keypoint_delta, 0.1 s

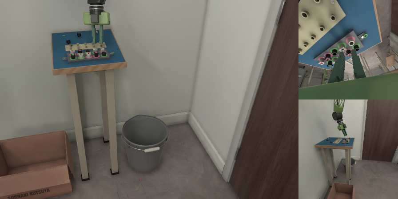R -212 551 1192, 4 92 -40, 99 -8 -8, 20. Camera 1401, 2 58 81, 100 -4 0

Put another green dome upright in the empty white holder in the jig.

R515495494493507518491506506
